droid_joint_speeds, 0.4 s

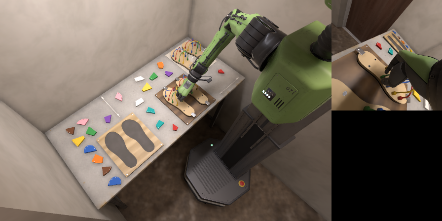R joints -55 42 87 11 24, 129 -404 53, 10 -12 -99, 95 31 6, 7, tips 15 31 125, 16 62 125, 6 43 74, -9 40 68. Torso joints 916. Base. Camera 586 109 1105, -27 -41 -87, -85 53 1

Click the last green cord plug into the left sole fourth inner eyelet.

[-0.10, 0.03, 0.17, -0.09, 0.04, 0.93, 0.000, 0.000, 0.000, 0.000, 0.000, 0.000, 0.000, 0.000, 0.000, -0.003, 0.000, -0.003, 0.000, 0.000, 0.000, 0.000]
